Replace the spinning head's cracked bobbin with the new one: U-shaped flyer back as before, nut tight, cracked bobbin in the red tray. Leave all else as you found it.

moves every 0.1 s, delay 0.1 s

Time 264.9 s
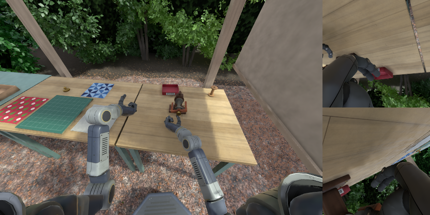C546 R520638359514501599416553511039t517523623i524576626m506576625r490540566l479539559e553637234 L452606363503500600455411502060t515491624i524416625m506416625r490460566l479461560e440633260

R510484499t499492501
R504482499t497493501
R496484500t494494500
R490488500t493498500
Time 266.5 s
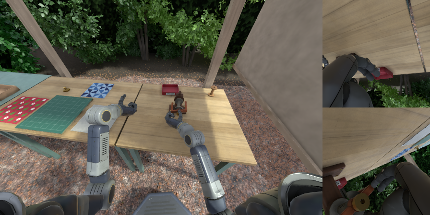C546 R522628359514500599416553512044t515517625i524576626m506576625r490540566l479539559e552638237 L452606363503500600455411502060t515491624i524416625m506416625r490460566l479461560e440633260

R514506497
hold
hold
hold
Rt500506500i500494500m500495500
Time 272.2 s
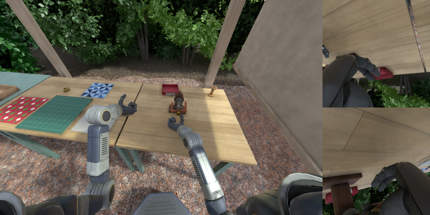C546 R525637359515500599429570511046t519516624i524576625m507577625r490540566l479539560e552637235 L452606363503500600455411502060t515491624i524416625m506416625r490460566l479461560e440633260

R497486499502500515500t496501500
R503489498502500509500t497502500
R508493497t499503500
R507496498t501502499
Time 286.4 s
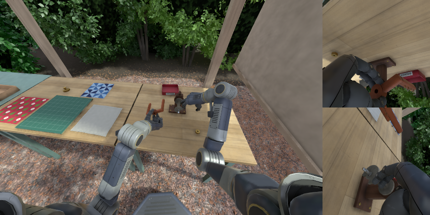C546 R543619362512593535406499534061t515509624i524584626m507584625r490540566l479539559e550623286 L486610345514500599458410506018t515470624i524438625m506436625r490457556l478458551e446637248

R477502514510491497500 L453488517499500493500t501482495i499507498m500510496
R477502513510491498500 L459490515499500494500t501480493i498508497m500511495
R480504512509492498500i499503500 L468493512500500495500t502479493i498509497
R484504511507494498500 L479496509500499496500t501486496i499506498m500509497
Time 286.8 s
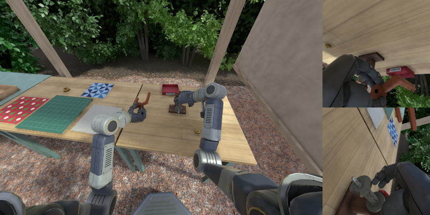C546 R533619369510586550402499521060t515509624i524583625m507584625r490540566l479539559e547623286 L467605353514500599448415507018t514470624i524438625m506436625r490457556l478458551e443636253

R488501507505495498500 L489497504
R492500503504497499500
R496500501 L500499498500500500500
R499500500501499500500
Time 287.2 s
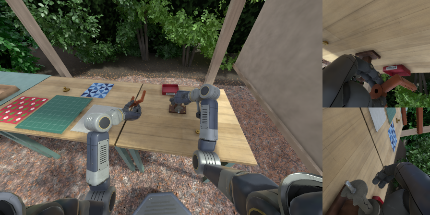C546 R528620373508582556401500515061t515509624i523584625m507584625r490540566l479539559e546623285 L462605355514500599446416507019t514471624i524438625m507435626r490457556l478458551e442635255

hold
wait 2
L500499499
hold
R501499498 L501499499
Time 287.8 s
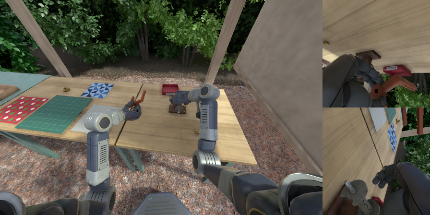C546 R528620373508582557401500514061t515509624i523584625m507584625r490540566l479539559e546623285 L462605355514500599446416507019t514471624i524438625m507435626r490457556l478458551e442635255

hold
hold
hold
R500501500t500505500i500495500m500495500
R500503501
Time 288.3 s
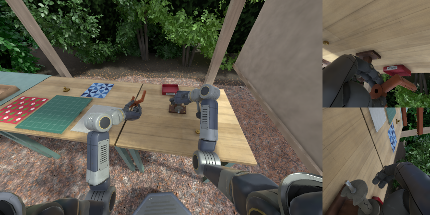C546 R528620373508582557401500514061t515509624i523584625m507584625r490540566l479539559e546623285 L463604355514500599446416507019t514471624i524438625m507435626r490457556l478458551e442635255

R500506503t500505500i500495500m500495500 L500500499
R501508505t500504500i500495500m500495500
R501510507t500504500i500495500m500495500
R501511508t500504500i500495500m500495500
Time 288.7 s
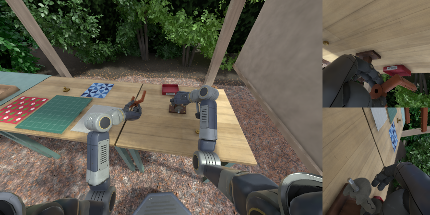C546 R529623375508582557401500514048t515515624i523577625m507578625r490540566l479539559e546624285 L463605355514500599446416507019t514471624i524438625m507435626r490457556l478458551e442635255

R501511507t500504500i500495500m500495500
R501509506t500504500i500495500m500495500
R501507504t500504500i500495500m500495500
R501504502t500504500i500495500m500495500
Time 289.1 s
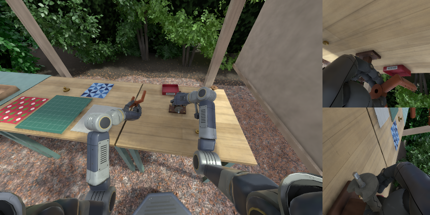C546 R529628378508582557401500514037t515519624i523571625m507571625r490540566l479539559e546624285 L463605355514500599446416507019t514471624i524438625m507435626r490457556l478458551e442635255

Rt500504500i500495500m500495500
Rt500505500i500495500m500495500
Rt500505500i500495500m500495500
Rt500505500i500495500m500495500
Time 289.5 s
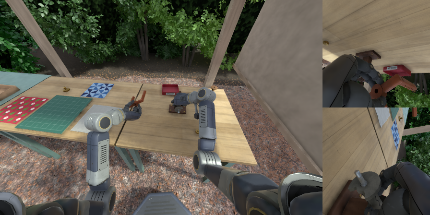C546 R529629379508582557401500514026t515524624i523565625m507565625r490540566l479539559e547624285 L463605355514500599446416507019t514471624i524438625m507435626r490457556l478458551e442635255

Rt500505500i500495500m500495500 Lt502486496m499510496
Rt500505500i500495500m500499500
Rt500501500i500499500m500499500
R500499498t500509498i500496499m499495498r500500499l500500499
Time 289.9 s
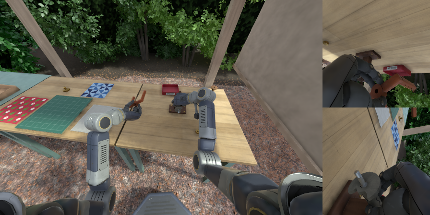C546 R529629379508582557401500514019t515528625i524561626m507563626r490540566l479539559e547624285 L463605355514500599446416507019t515471624i524438625m506436625r490457556l478458551e442635255

R499500494t501517495i499492497m499491496r500500497l501500497
R499500489t502522493i498490496m499489495
R498499481i498490496r500500497
R496499473t502522492i498489496m500488495r500500497l501501497
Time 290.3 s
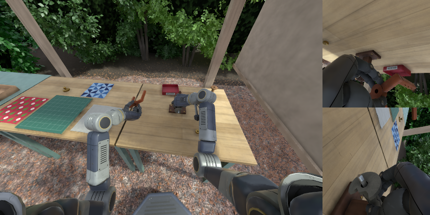C546 R529629376508582557401500514016t515530624i523560625m506562625r490540563l479539557e546625283 L463605355514500599446416507019t515471624i524438625m506436625r490457556l478458551e442635255

R496499468t502521493
R496499466r500500497
R495499466r500500497l500500498
R495499466
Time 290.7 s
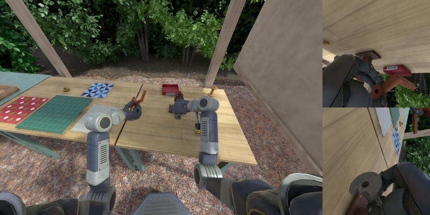C546 R527629362508582557401500514016t515530624i524560625m507562625r490540560l479540554e546630274 L463605355514500599446416507019t515471624i524438625m506436625r490457556l478458551e442635255

R494499466500501500500
R493498466500502500500r499501498l500501498
R488495467500504500500
R482491468500508500500
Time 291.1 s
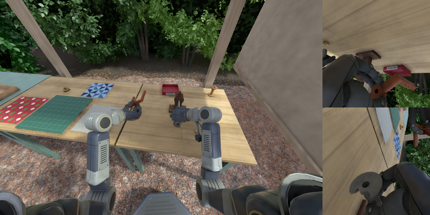C546 R524628347510582557401500516016t515530624i524560625m507561625r490541557l479540552e547635262 L463605355514500599446416507019t515471624i524438625m506436625r490457556l478458551e442635255

R477488470500511500500
R475486473500512501500r500502499l500501499
R480489481499510500500
R488493488499506500500 Lt500486496i498506498m500509496
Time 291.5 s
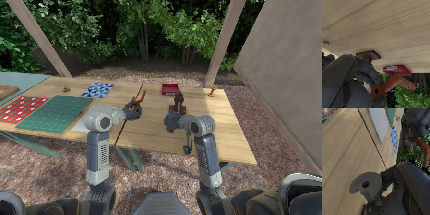C546 R514623335518582555405500532016t515530624i524560625m507561625r490542556l478541551e547637254 L463605355514500599446416507019t515471624i524438625m506436625r490457556l478458551e442635255

R495496494500503500500
hold
hold
R500500499
hold
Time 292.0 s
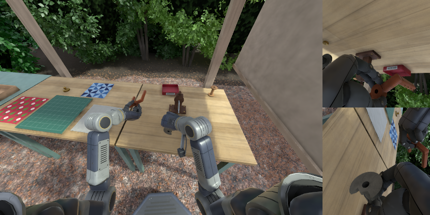C546 R512622333521582554407500536016t515530624i524560625m507561625r490543556l478542550e546636254 L463605355514500599446416507019t515471624i523438625m506436625r490457556l478458551e442635255

hold
R499500499
hold
R500500499t503522493
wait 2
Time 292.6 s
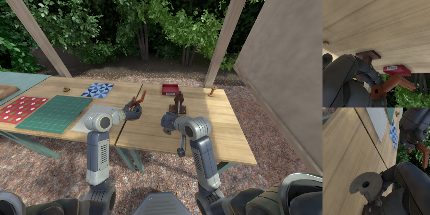C546 R512622333521582554407500536016t515530624i524560625m507561625r490543556l478542550e546636254 L463605355514500599446416507019t515471624i523438625m506436625r490457556l478458551e442635255

B500496504
Lt499485496 B501483514
B503468525
B504459533
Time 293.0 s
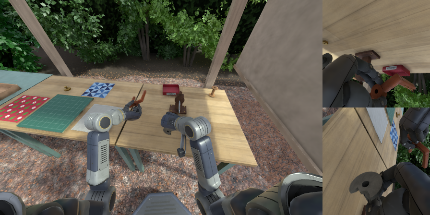C546 R513622333521582554407501536016t516530624i524560625m507561625r490543556l478542550e548636254 L463605355514500599446416507019t515471624i523438625m506436625r490457556l478458551e444635255

B504459532
B503469524
B502486512
B508497509
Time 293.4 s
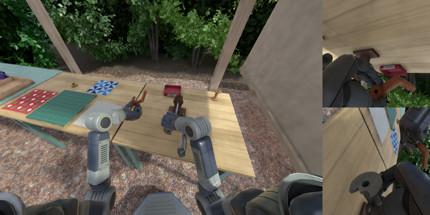C546 R511622333520582553407500536016t516530624i524560625m507561625r490543556l478542550e543636254 L462604355514500599447416507019t513471624i523438625m506436625r490457556l478458551e440635255

B520498516
B532494526
B538492531
B536491529
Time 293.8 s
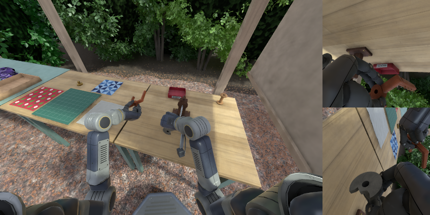C545 R512622334521581554407501536016t516530624i524560625m507561625r490543556l478542550e548637256 L463604356513499599446416507019t513471624i523438625m506436625r490457556l478458551e444635257

B525493520
B511498510
B509505510
Lt502485496i499505499 B519513520
